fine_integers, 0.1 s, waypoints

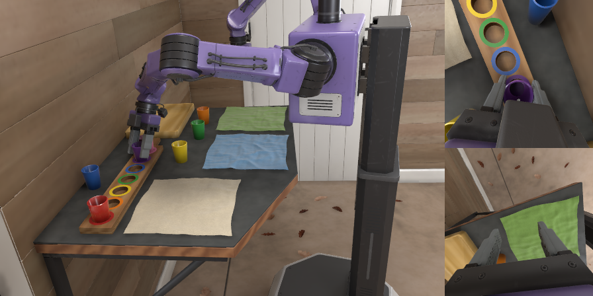R 427 -303 142, 0 0 -100, -100 -8 0, 70. L 575 256 47, 13 40 -91, 95 -31 0, 47. Base. Camera -89 1148 540, 36 -83 -42, -93 -36 -8
42737,-30306,14223,23049,-21327,14,6956,57536,25577,4684,-22997,-16691,-5144,4665,0,0,0

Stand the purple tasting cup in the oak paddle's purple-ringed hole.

42714,-30340,14233,23049,-21328,15,6956,57506,25546,4730,-23002,-16689,-5144,6765,-1,0,-3
